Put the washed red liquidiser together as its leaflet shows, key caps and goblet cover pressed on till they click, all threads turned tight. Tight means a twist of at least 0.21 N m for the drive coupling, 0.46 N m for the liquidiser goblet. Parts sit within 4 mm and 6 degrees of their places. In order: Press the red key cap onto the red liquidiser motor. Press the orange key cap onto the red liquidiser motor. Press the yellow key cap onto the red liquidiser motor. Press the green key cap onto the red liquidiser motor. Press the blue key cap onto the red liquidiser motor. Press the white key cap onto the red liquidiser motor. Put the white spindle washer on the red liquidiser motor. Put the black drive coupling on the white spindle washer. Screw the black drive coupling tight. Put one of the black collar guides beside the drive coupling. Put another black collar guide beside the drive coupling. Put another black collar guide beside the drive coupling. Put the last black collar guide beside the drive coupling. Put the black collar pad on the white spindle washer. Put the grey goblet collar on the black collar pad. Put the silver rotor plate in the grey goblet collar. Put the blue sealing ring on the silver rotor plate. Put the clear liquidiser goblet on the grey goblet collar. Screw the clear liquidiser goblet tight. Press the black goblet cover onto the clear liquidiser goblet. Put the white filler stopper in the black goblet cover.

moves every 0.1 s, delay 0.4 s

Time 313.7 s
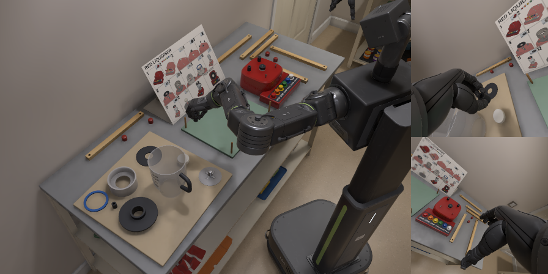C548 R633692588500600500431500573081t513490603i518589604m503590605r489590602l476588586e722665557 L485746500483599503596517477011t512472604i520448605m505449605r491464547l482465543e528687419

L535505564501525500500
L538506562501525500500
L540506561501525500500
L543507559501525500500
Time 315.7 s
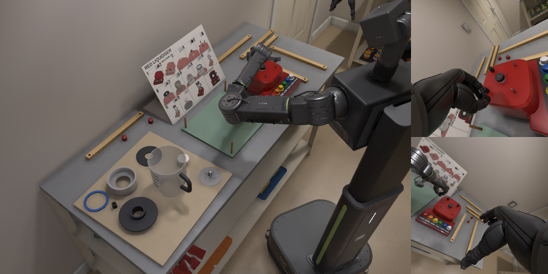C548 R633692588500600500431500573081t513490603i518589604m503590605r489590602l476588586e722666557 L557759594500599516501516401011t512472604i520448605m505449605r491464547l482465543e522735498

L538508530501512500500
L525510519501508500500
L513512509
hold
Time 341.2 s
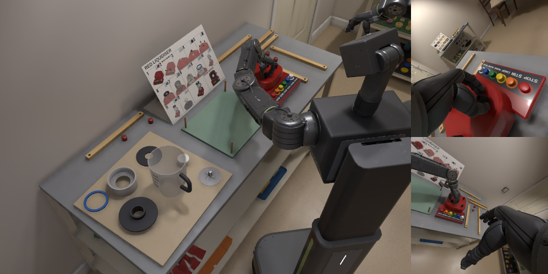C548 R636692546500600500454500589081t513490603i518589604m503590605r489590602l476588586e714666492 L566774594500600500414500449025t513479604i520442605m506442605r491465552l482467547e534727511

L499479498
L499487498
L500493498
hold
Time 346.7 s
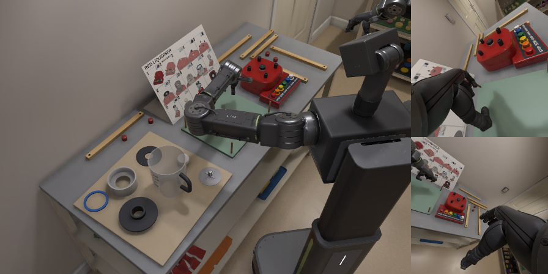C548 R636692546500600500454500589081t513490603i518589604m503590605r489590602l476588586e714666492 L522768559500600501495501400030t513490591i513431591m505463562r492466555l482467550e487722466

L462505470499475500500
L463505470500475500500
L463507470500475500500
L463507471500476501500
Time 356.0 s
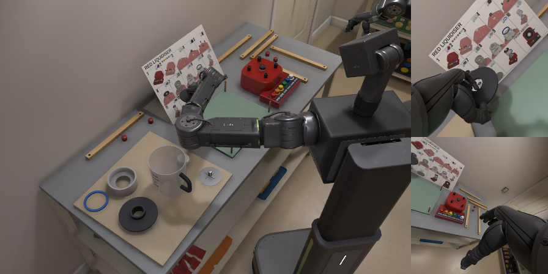C548 R636692546500600500454500589081t513490603i518589604m503590605r489590602l476588586e713665492 L489763544500600500567500426019t514482591i514439592m505462553r491464547l482465543e483719453

L546494538501520500500
L547495537501519500500
L547496536501519500500
L548497536500519500500
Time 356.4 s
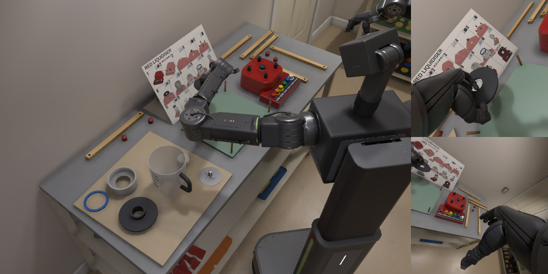C548 R636692546500600500454500589081t513490603i518589604m503590605r489590602l476588586e713665492 L501761556500600500552500414019t514482591i514439592m505462553r491464547l482465543e485721463

L548497536501519500500
L548499536501518500500e527502539
L548500536501518500500
L548501535501518500500
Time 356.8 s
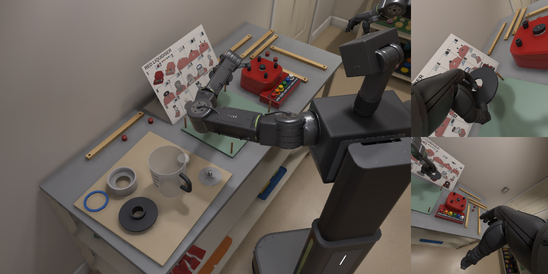C548 R636692546500600500454500589081t513490603i518589604m503590605r489590602l476588586e713665492 L516760568500600500532500405019t514482591i514439592m505462553r491464547l482465543e491725475

L548502535501518500500
L549503535501517500500
L548504535501517500500
L547505534501516500500
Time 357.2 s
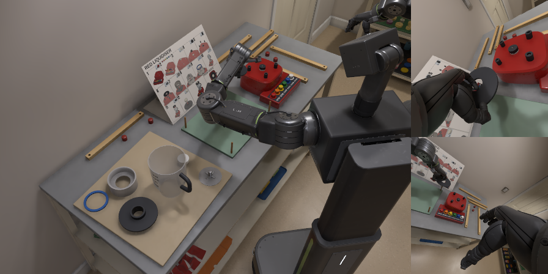C548 R636692546500600500454500589081t513490603i518589604m503590605r489590602l476588586e713666492 L531760580500600500512500401019t514482591i514439592m505462553r491464547l482465543e500726488

L545505532501516500500
L540505528501514500500
L533505522501511500500
L522507515501508500500
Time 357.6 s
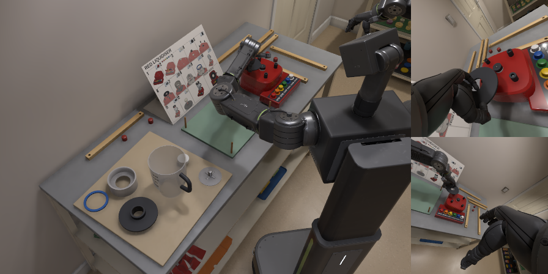C548 R636692546500600500454500589081t513490603i518589604m503590605r489590602l476588586e713666492 L547761591500600499492499400019t514482591i514439592m505462553r491464547l482465543e511726499

L512510508
L504510502
L501507500
hold
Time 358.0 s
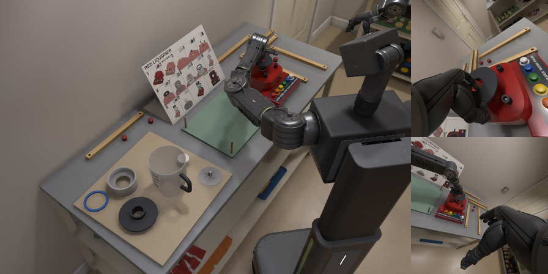C548 R636692546500600500454500589081t513490603i518589604m503590605r489590602l476588586e714666492 L561763601500600499476499403019t514482591i514439592m505462553r491464547l482465543e527725509

hold
hold
hold
hold
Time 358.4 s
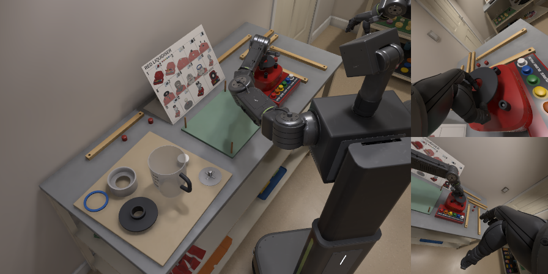C548 R636692546500600500454500589081t513490603i518589604m503590605r489590602l476588586e714666492 L562766602500600500474500403019t514482591i514439592m505462553r491464547l482465543e529726509

L499499498
L498499497
hold
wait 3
L500502499500500498500
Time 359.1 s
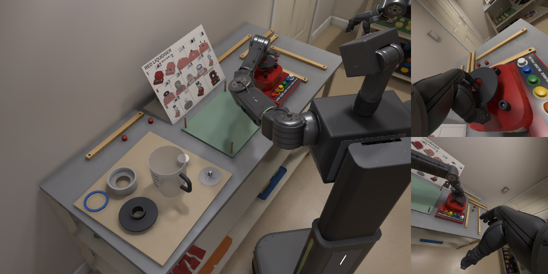C548 R636692546500600500454500589081t513490603i518589604m503590605r489590602l476588586e714666492 L562766602500600500475500403019t514482591i514439592m505462553r491464547l482465543e529727509

L499504499500500495500
L499507499500500493500
L498508500500500492500
L498509500500500492500
L499509500500500492500
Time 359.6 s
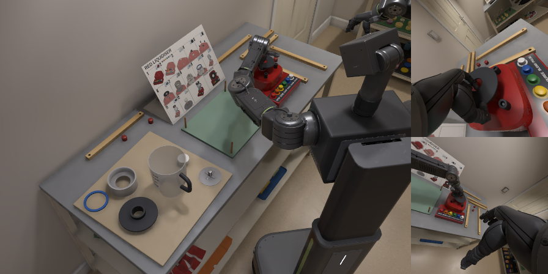C548 R636692546500600500454500589081t513490603i518589604m503590605r489590602l476588586e714666492 L561766602501600500475500403019t514482591i514439592m505462553r491464547l482465543e529727509

L500510499500500494500
L500511498
L500511498
L500510498
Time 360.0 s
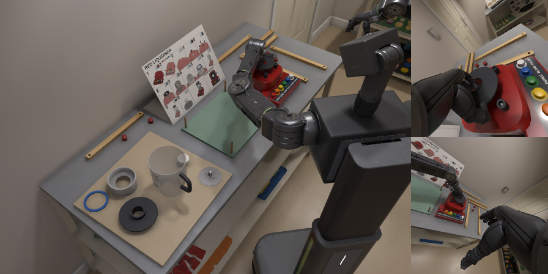C548 R636692546500600500454500589081t513490603i518589604m503590605r489590602l476588586e714666492 L561769602509600500475502403019t514482591i514439592m505462553r491464547l482465543e529729509

L500507499
hold
hold
hold
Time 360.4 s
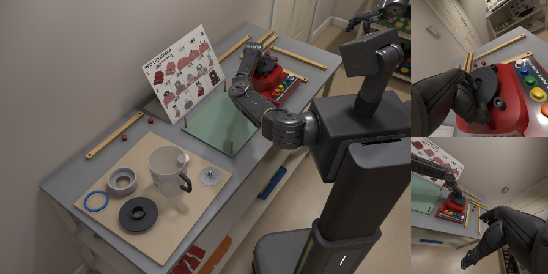C548 R636692546500600500454500589081t513490603i518589604m503590605r489590602l476588586e714666492 L562773602513599499475503403019t514482591i514439592m505462553r491464547l482465543e529731508

L499499498
hold
Lt500493498i501507498
Lt500499500i500501500
Lt500501500i500499500
Lt500502500i500498500
Lt499506500i499494500m500501503r500500501l500500501
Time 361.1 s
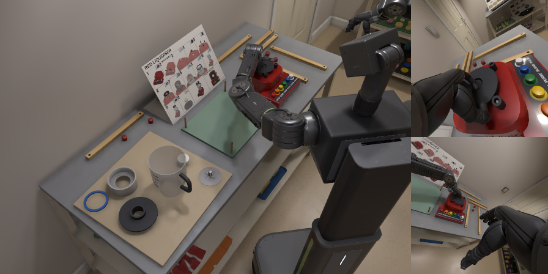C548 R636692546500600500454500589081t513490603i518589604m503590605r489590602l476588586e714666492 L561774603513599499475503403019t514482591i514439592m505462553r491464547l482465543e530732508

Lt498507500i499494500m500501506r500502505l500502504
Li499495499m500501506r500501504l500501503
Lt500502499i500498499m500500505r501502504l501501505
Lm500500504r501502503l501501503
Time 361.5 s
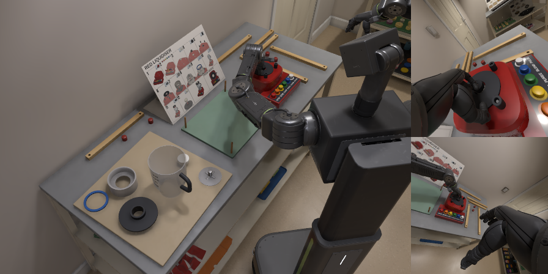C548 R636692546500600500454500589081t513490603i518589604m503590605r489590602l476588586e714666492 L561774602513599499475503403019t514483591i514438592m505462553r491464547l482465543e530732508

Ll501501503
L500496498r500500502
L500490498l500500501
L500481498l500500501
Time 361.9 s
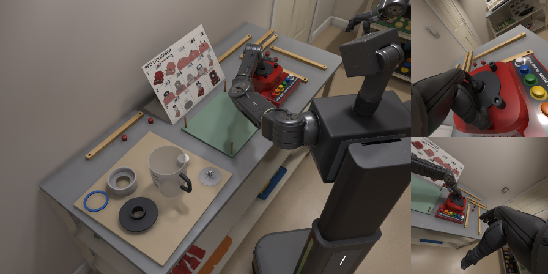C548 R636692546500600500454500589081t513490603i518589604m503590605r489590602l476588586e714666492 L561774603513599499475503403028t512489591i513432591m505463560r492466552l482466547e530732508

L500474499r500499501e497486503
L500472499
L500475499
L500482498
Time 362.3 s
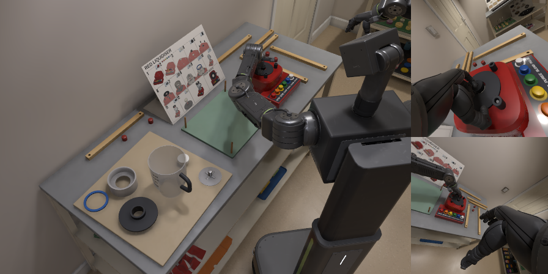C548 R636692546500600500454500589081t513490603i518589604m503590605r489590602l476588586e714666492 L561774602513599499475503403028t513489590i513433591m505463562r492467554l482467549e530732508

L500489498
hold
hold
hold
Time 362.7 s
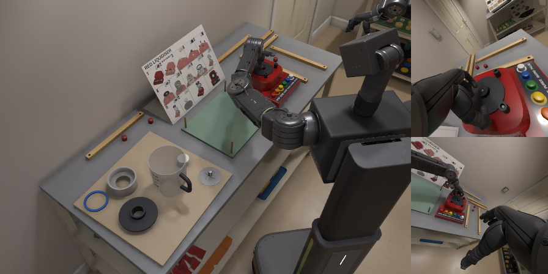C548 R636692546500600500454500589081t513490603i518589604m503590605r489590602l476588586e714666492 L562766603513599500475503403028t513489590i513433591m505463562r492466555l482467550e528728509

hold
Lt500501501i500499502m500500501
Lt501504506i500494508m499499510
Lt502510512i502486513m499489529
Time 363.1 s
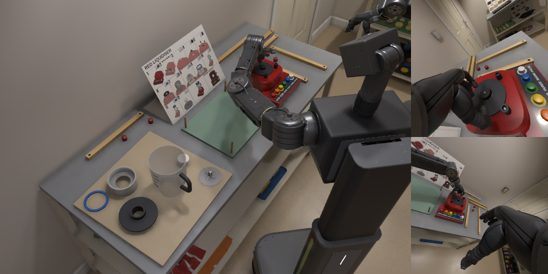C548 R636692546500600500454500589081t513490603i518589604m503590605r489590602l476588586e714666492 L562763602513599499475503403028t513489590i513432591m505463562r492466555l482467550e528726509

Lt500517512i504484511m499463540
Lt501517507i506487505m501451532
Li503496501m501460514
Lt499505499i503498499m501478501
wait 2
